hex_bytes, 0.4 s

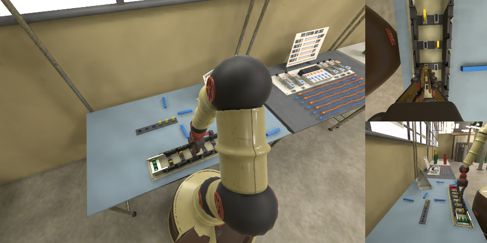R 78 833 384, 0 100 0, -38 0 92, 5. Base. Camera 1732, 0 81 59, 100 0 0

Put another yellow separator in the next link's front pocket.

7FD7FF85C7E87F481CFFF800800800
